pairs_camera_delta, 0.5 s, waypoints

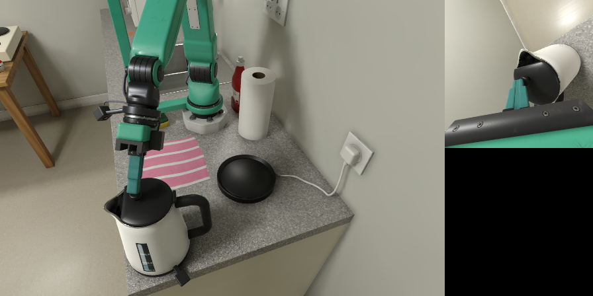R -171 75 521, -13 99 7, -1 -8 100, 0. Camera 660, 0 -72 -69

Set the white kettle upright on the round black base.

position x=+64 y=-12 z=+14 rotation rx=+11.1 ry=-4.0 rz=-5.6 grip=+54
